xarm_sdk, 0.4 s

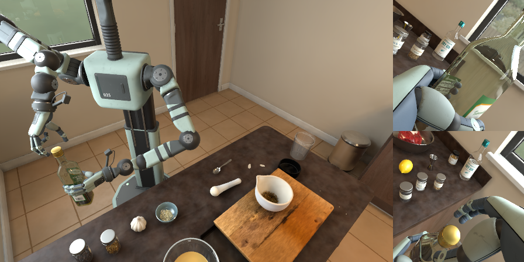R 483 -51 293, 2 34 -94, 90 -41 -13, 57, tips 12 4 104, 20 74 105, 5 74 105, -8 34 56. L 483 -59 116, 3 -100 0, -100 -3 0, 55, tips 13 -5 105, 17 -73 105, 3 -72 106, -11 -73 102. Camera 953 463 794, -78 -8 -62, -13 99 3
right.set_servo_cartesian([483.1, -50.8, 293.4, -172.2, -18.3, 63.1])
right.set_gripper_position(602)
right.move_thumb(12.3, 4.5, 104.4)
right.move_index(19.7, 74.4, 105.3)
right.move_middle(5.2, 73.9, 105.2)
right.move_ring(-8.5, 33.8, 55.9)
left.set_servo_cartesian([483.0, -58.6, 115.9, -123.7, -89.7, -144.3])
left.set_gripper_position(583)
left.move_thumb(12.6, -4.6, 104.9)
left.move_index(16.6, -73.2, 105.0)
left.move_middle(3.5, -71.6, 105.6)
left.move_ring(-11.1, -72.8, 102.4)

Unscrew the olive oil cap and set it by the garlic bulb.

right.set_servo_cartesian([482.0, -46.5, 295.4, -178.0, -4.4, 57.3])
right.set_gripper_position(601)
right.move_thumb(12.2, 4.0, 104.4)
right.move_index(19.6, 74.5, 105.3)
right.move_middle(5.1, 74.1, 105.0)
right.move_ring(-8.5, 33.8, 56.0)
left.set_servo_cartesian([482.6, -58.0, 117.0, -139.7, -89.5, -128.4])
left.set_gripper_position(424)
left.move_thumb(14.4, -33.6, 102.8)
left.move_index(16.6, -49.2, 102.0)
left.move_middle(3.5, -58.5, 102.4)
left.move_ring(-10.5, -66.2, 102.2)
